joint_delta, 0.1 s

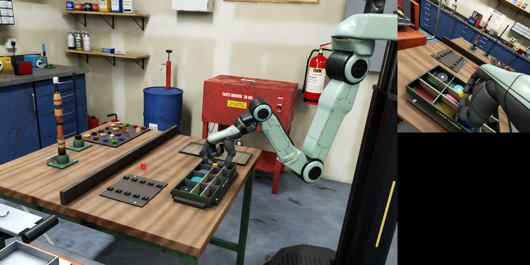R joints -29 8 134 -15 -103 29, 513 205 79, 6 16 -99, 99 -10 5, 3, tips 23 40 128, 24 71 130, 8 53 76, -13 51 67. Torso joints 493. Base. Camera 396 1270 562, 16 -93 -32, -98 -19 5

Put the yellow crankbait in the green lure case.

R436482476442522602497t500505498i501495497m500499500r500500500 B500500500
